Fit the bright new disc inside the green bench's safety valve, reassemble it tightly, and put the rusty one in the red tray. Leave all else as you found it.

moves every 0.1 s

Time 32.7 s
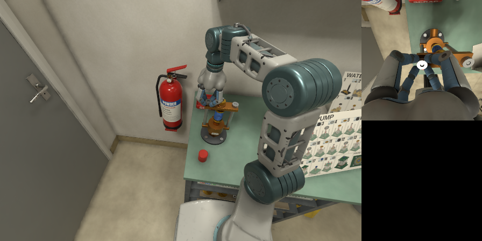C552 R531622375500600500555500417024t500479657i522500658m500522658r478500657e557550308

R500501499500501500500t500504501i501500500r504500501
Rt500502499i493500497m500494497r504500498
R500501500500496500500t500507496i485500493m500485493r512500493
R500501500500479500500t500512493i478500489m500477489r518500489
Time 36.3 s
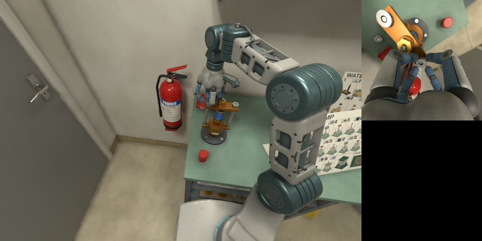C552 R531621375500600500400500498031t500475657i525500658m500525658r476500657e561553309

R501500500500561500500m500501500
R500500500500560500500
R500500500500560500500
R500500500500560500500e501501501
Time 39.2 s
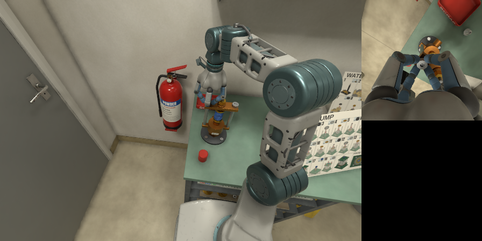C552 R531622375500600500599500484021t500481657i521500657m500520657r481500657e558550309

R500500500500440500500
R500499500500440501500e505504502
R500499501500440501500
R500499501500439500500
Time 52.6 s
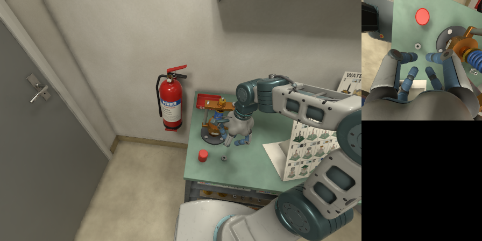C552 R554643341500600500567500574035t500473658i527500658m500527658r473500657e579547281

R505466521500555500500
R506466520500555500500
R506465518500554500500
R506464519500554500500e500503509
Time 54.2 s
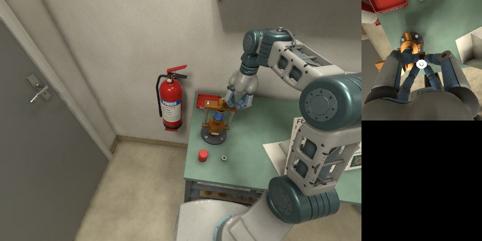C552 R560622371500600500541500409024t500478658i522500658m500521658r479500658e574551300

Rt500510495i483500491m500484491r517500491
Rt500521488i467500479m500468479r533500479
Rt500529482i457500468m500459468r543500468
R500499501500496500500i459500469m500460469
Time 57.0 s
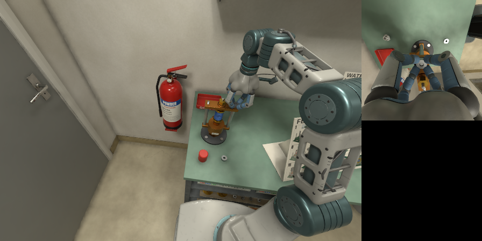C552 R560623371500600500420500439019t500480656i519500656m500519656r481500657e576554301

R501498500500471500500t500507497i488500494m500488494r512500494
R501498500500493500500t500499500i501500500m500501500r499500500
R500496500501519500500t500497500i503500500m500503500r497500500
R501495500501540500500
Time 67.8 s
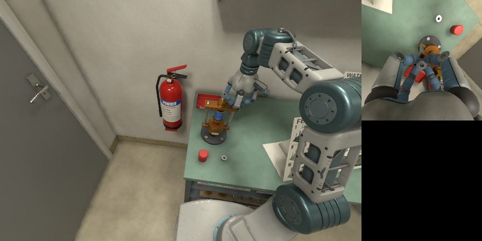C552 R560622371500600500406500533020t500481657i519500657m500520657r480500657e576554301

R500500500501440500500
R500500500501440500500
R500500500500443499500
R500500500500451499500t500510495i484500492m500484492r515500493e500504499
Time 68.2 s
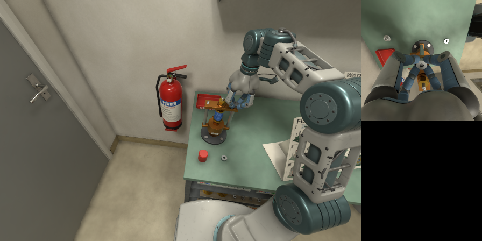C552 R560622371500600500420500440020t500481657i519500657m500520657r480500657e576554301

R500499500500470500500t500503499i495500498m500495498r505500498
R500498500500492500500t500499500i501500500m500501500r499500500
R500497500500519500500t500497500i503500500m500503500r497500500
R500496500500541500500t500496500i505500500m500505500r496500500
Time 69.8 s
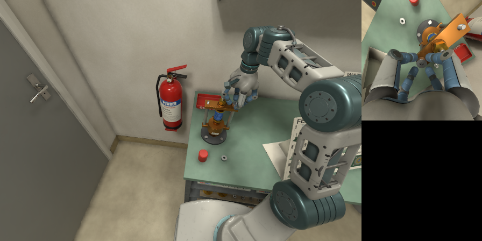C552 R560621371501600500526500597034t500474657i526500658m500526657r474500657e575553300

R501500499500560501500
R500500500500560501500
R500500500500560500500
R499500500500560500500
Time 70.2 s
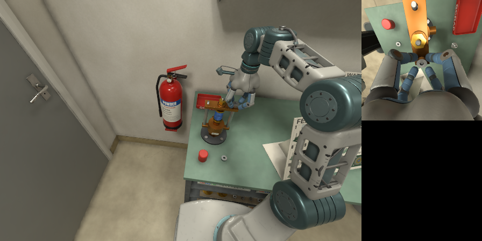C552 R560621371500600500587500550034t500474657i526500658m500526657r474500657e575552300

R500500500500560500500
R500500500500560500500
R500499500500560500500e501501500
R500500500500560500500t500505500i495500500m500495500r505500500
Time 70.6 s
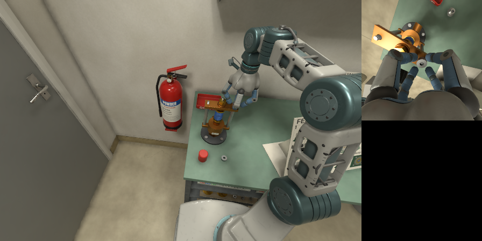C552 R560621371500600500593500464034t500474657i526500658m500526657r474500657e575552300

R501503500500557500500
R500505500500549500500t500505500i495500500m500495500r505500500
R499504500500530499500t500500499i495500500m500495500r505500500
Rt500499500i499500500m500495500r499500500
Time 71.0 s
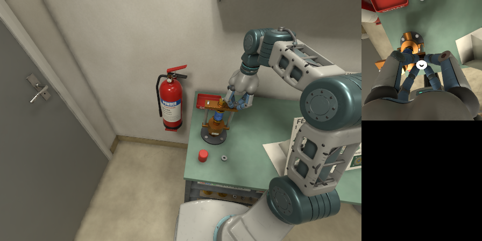C552 R560622371500600500539500408024t500478658i521500658m500521658r478500658e574551300

R500500500t500503499i496500498m500497498r503500498
Rt500509497i488500494m500490494r512500494
R500500500500496500500t500511495i484500492m500485492r516500492
R500500500500479500500r515500493
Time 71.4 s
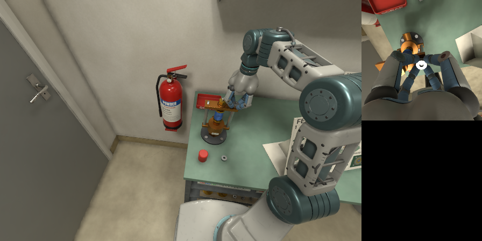C552 R560622371500600500540500408021t500479657i520500657m500520657r479500657e574551300

R500499500500460500500t500509496
R500499500500447500500t500510496i485500492m500485493r516500493
R500499500500442500500t500511495i482500491m500483491r518500491
R500499500500440500500t500512494i480500490m500481490r519500490e503504500
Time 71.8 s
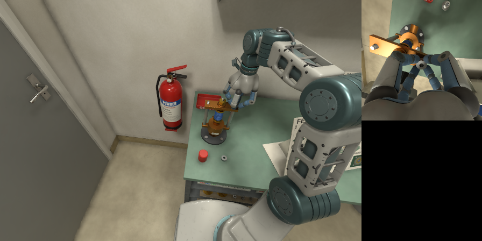C552 R560622371500600500590500457021t500480657i520500657m500520657r480500657e574551300

R500499500500440500500t500513494i480500489m500480490r520500490
R500499499500440501500r520501489
R500499500499440500500
R500499499500440500500
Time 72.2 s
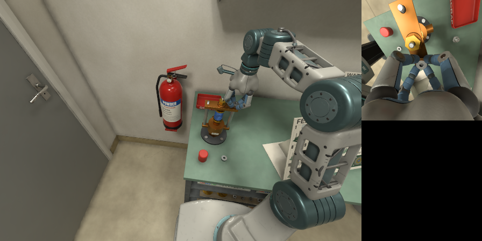C552 R560622371500600500590500544020t500480657i519500657m500519657r480500657e575553301

R500499499500440500500
R500499499500440500500
R500499499500440500500
R500499499500439500500e501503502
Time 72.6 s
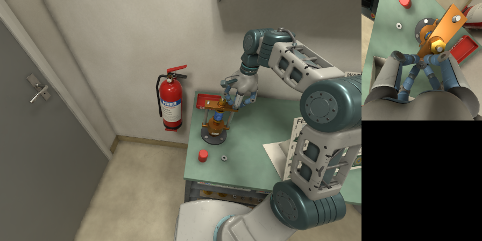C552 R560622371500600500533500594020t500480657i519500657m500519657r480500657e575553300

R500499499500439500500
R501499500500440500500
R501499500500440499500i480501489m500480489r520501490
R500499500500440499500i480501489r520501490
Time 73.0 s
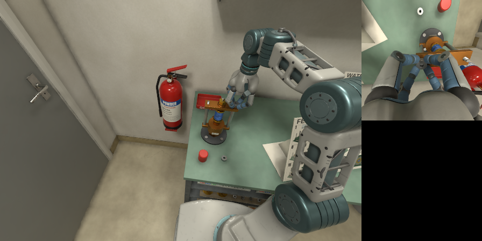C552 R560622371500600500438500578020t500480657i519500657m500519657r480500657e576553300

R500499500500440500500i480501489r520501489
R501499500500440500500i480501489r520501489e502504499
R501499500500440500500i480502489r520502489
R501499500500440500500i480502489r520502489
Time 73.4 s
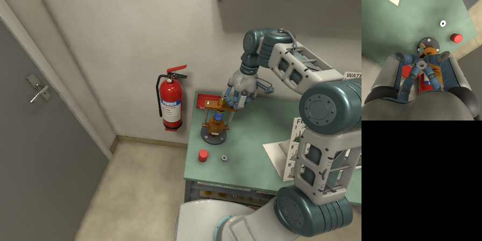C552 R560622371500600500400500500020t500480657i519500657m500519657r480500657e576554301

R500499500500440500500i480502489r520502489
R500499500500444500500i480502489r520502489
R500499500501451500500t500510495i485501492m500485492r515501492
R500499500501470500500t500503499i495501498m500495498r505501498
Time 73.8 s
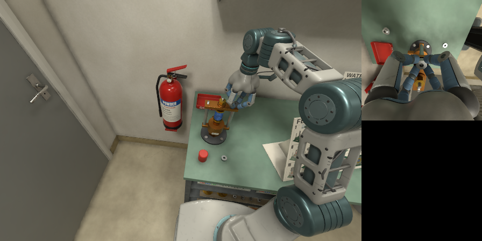C552 R560622371500600500432500427020t500480657i520500657m500519657r480500657e576554300

R500498500500492500500t500499500i501500500m500501500r499500500
R500497500500519500500t500497500i503500500m500503500r497500500
R500496500500541500500t500496500i504500500m500504500r496500500
R500497500500553500500
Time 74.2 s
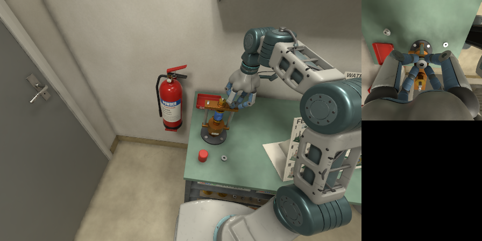C552 R560621371500600500418500443027t500477657i523500657m500523657r477500657e576554300

R500500500500558500500e500502500
R500501500500560500500t500499500i502500500m500502500
R501500499499560500500t500499500i502500500r499500500
R500500500499560500500
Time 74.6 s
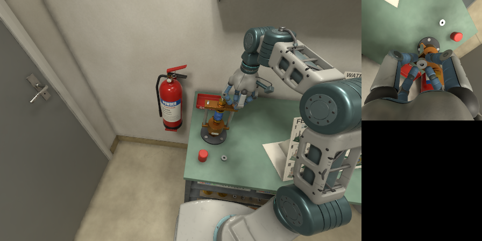C552 R560621371500600500404500526032t500475657i525500657m500525657r475500657e576554301

R499500501500560500500m500501500r499500500
R500499500500560500500
R500500500500560500500
R500501500500560500500e501502500
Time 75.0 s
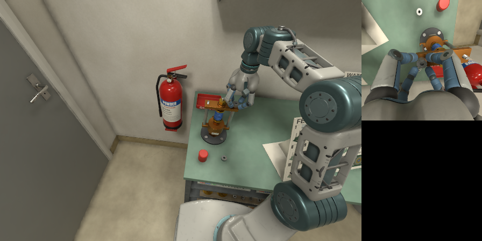C552 R560621371500600500460500592033t500474657i526500658m500526657r474500657e575553301

R500500500500560500500
R501499499500560500500
R500500500500560500500
R500500500500560500500
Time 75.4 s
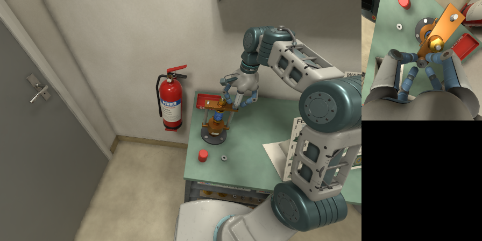C552 R560621371500600500547500588033t500474657i526500658m500526657r474500657e575553300

R501500500500560500500
R500500500501560500500
R500500500500560500500
R499499500500560500500
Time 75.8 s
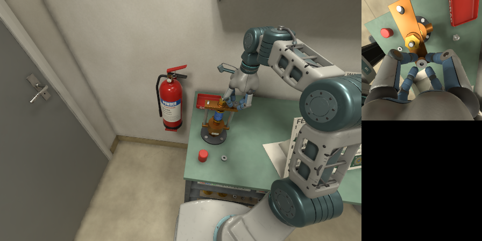C552 R560621371500600500598500519033t500474657i526500658m500526657r474500657e575552301

R500500500500560500500e501501499
R500500500501560500500
R501500500501560500500t500504500i495500500m500495500r505500500
R500501500500557500500
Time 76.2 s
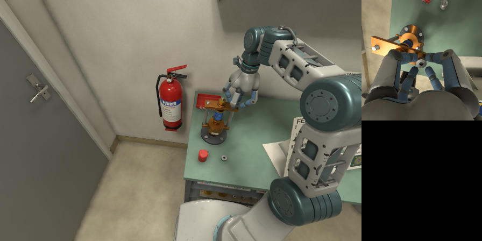C552 R560621371500600500583500444033t500474657i526500658m500526657r474500657e575551300

R499503500500549500500t500504500i495500500m500495500r505500500
R500501500500530500500t500505500i495500500m500495500r505500500
Ri495500500m500499500r500500499
Rt500503498i494500497m500495497r505500497
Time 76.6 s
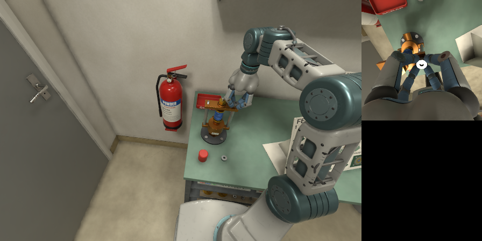C552 R560621371500600500538500408023t500479658i521500658m500521658r478500658e574551300

R500500500500500500500t500507495i487500492m500487493r513500493
Rt500509495i485500492m500484492r516500493
Rt500508496m500486493r514500494
hold
Rm500486493r514500493
Rt500508496i485500492m500485493r515500493
R500498500t500509496i484500492
Rm500484492
Rr516500492
Rt500510495i481500490m500482491r518500491
Rt500512495i480500489m500480490r520500490
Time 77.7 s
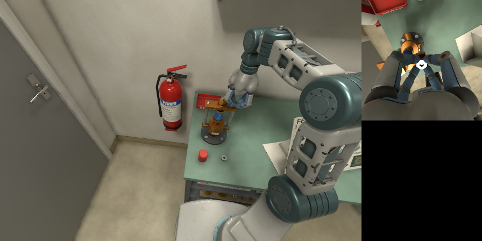C552 R560621371500600500538500408021t500480656i520500657m500520657r480500657e574551300

R500498500500489500500
R500498500500470500500
R500498500500453500500t500511494m500480489
R500498499500444500500
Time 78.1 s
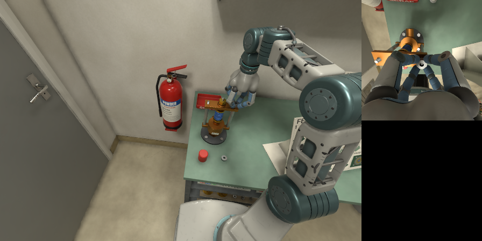C552 R560621371500600500564500423021t500480657i520500657m500520657r480500657e574551300

R500498500500441500500e503504501
R500498500500440500500
R500498499500440501500
R500498500500440501500
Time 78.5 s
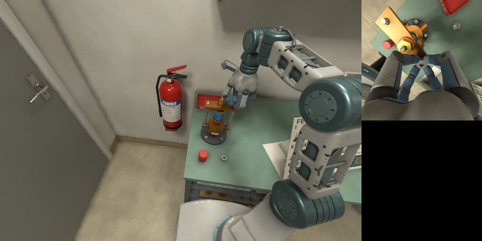C552 R560622371500600500600500499021t500480656i520500657m500520657r480500657e575552301

R500498500500440500500
R500498500500439500500
R500498500500439500500
R500498500500440500500
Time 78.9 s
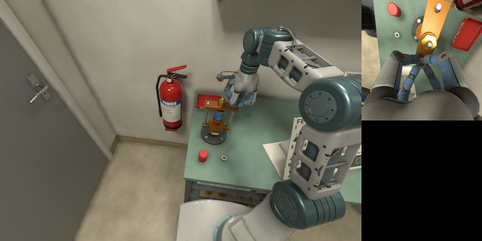C552 R560622371500600500554500584021t500480656i520500657m500520657r480500657e575553301

R500498499500440500500
R500498500500440500500e502504500
R500498500500440500500
R500498499500440500500
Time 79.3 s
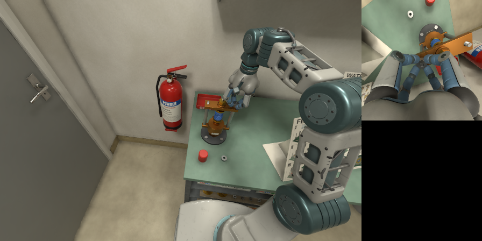C552 R560622371500600500468500595021t500480656i520500657m500520657r480500657e576554301

R500498500500440500500
R500498500500440500500
R500498500500440500500
R500498500500440500500
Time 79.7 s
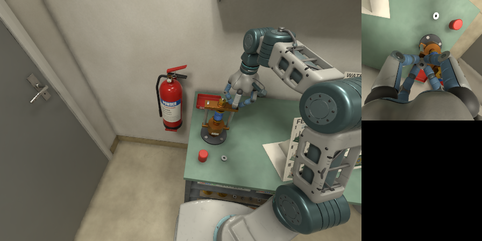C552 R560622371500600500406500534021t500480656i520500657m500520657r480500657e576554300

R500498500500439500500
R500498500500439500500e501504500
R500498500500442499500
R500500499500447499500
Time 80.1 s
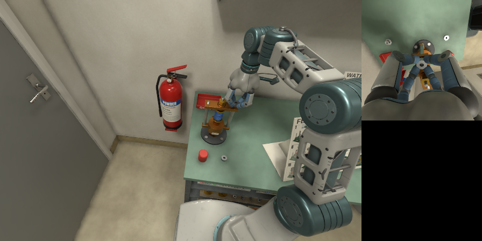C552 R560621371500600500414500449020t500480656i520500657m500520657r480500657e576554301

R500500500500461500500
R500497500500481500500
hold
hold
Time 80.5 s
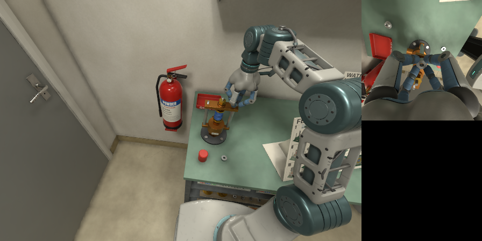C552 R560620371500600500438500422020t500480656i520500657m500520657r480500657e576554301

hold
hold
hold
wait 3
R500494499
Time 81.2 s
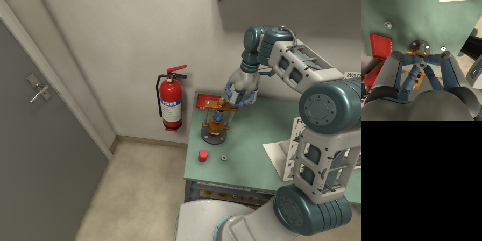C552 R560620371500600500437500422020t500480656i520500657m500520657r480500657e576554300

R500490497
R501492490
R502498480500502500500
R504508467500512500500
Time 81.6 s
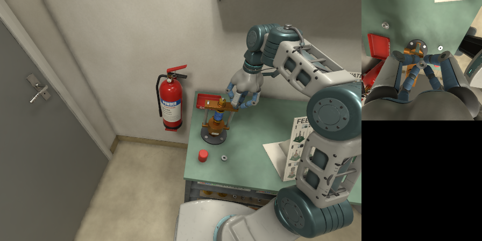C552 R560618365500600500435500424020t500480656i520500657m500520657r480500657e577552296

R506518458500523500500
R507528456500533500500
R508535459500540501500
R509543468500544501500
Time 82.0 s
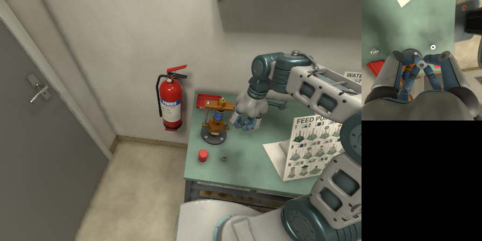C552 R564631347500600501406501466020t500480656i520500657m500520657r480500657e581549280

R511548477499546501500
R512551482499547500500e501506498
R513552483500547500500e500508502
R513551481500546500500e500507505
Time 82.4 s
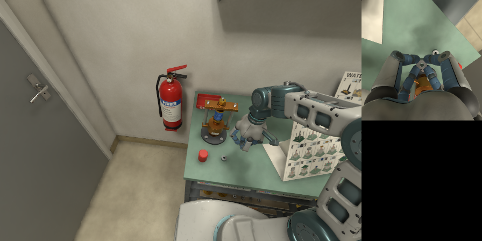C552 R569654339500600500406500535020t500480656i520500657m500520657r480500657e582551278

R511550483500544500500e499509508
R508546487500537500500
R505540490500529500500
R503531495500519500500t500510496i479500489
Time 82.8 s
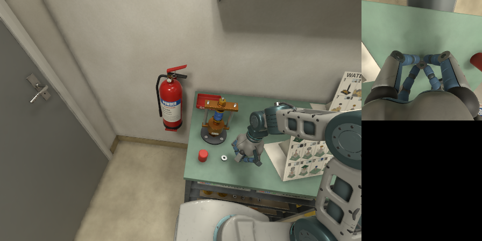C552 R572673333500600499435501576020t500480656i520500657m500520657r480500657e581555284

R501523498501511500500
R501515499501505500500
R500510500
R500505501
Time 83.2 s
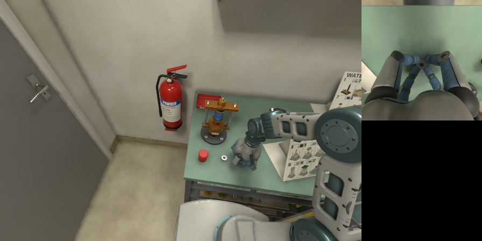C552 R572679333500600500440500580021t500480657i519500657m500519657r480500657e580558288

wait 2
Rt500508496i484500492m500485492r515500492
R500500500t500503499i495500498m500495498r505500498
Rt500499500i501500500m500501500r499500500
Rt500497500i503500500m500503500r497500500
Rt500495500i505500500m500505500r495500500
Rt500493500i508500500m500507500r493500500
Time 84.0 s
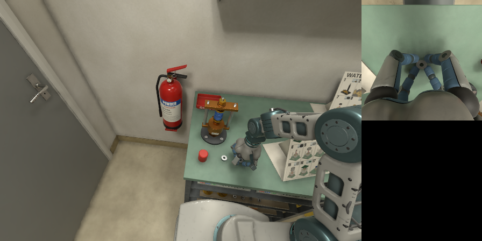C552 R572679333500600500440500580027t500477657i522500657m500523657r477500657e580558288

Rt500495500i508500500m500507500r493500500
Ri507500500m500506500r494500500
R500498500t500492500i513500500m500512500r490500500
R499493500t500480500i523500500m500520500r481500500
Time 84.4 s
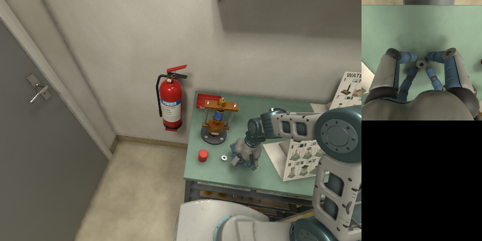C552 R572679333500600500440500580043t500470657i532500657m500531657r469500657e580558288

R498487501t500478501i521500501m500521501r479500501
R494480504i513500500r485500500
R489473507i505500500m500507500
R483464510
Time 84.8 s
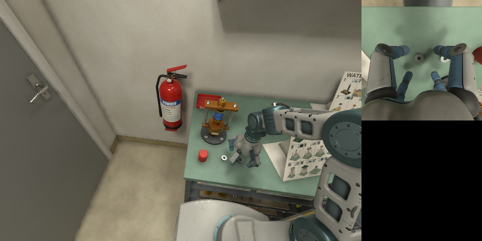C552 R570672334500600500440500580083t500449658i551500657m500551658r450500658e580555284

R480457513
R479453514
R479452514
R480451514
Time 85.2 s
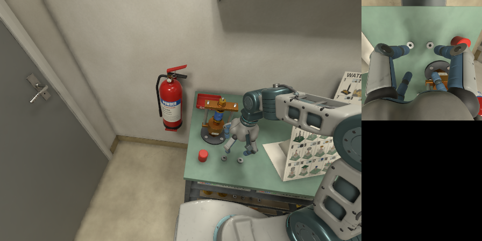C552 R561651340500600500440500580085t500448658i552500657m500552657r448500657e580551280

R481450514
R482450514
R483450516
R484451519
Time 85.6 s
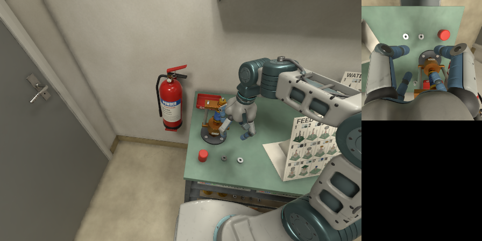C552 R553629346500600500440500580085t500448658i552500657m500552657r448500657e579549280

R485455523
R487464528
R489477534e487510533
R492493540
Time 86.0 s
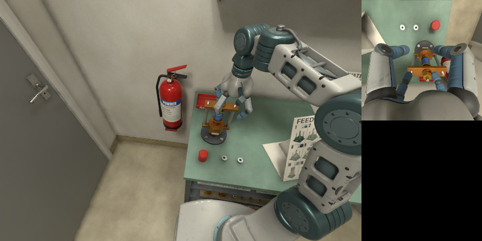C552 R548614356500600500440500580085t500448658i552500657m500552657r448500657e574551291

R494508541
R495521535
R497527524t500505500i495500500m500495500r505500500
R500524511
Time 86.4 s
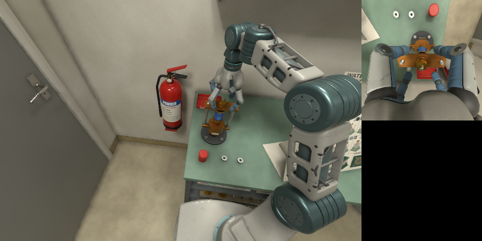C552 R545620372501600499440501580083t500449658i551500657m500551657r449500657e570556304

R501520504t500505500i495500500m500495500r505500500
R500515501t500506500i495500500m500495500r505500500
R500510500t500506500i495500500m500495500r505500500
Rt500506500i495500500m500495500r505500500
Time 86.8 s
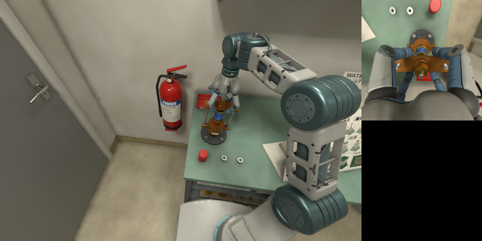C552 R545627373500600500440500580069t500457658i545500657m500545657r455500657e570557305

Rt500506500i495500500m500495500r505500500
Rt500501500i495500500m500495500r505500500
Ri495500500m500501500r499500500
Rt500504499i498500499m500497499r502500499
Rt500512496i487500496m500485496r515500496
Rt500519493i476500491m500473491r527500491
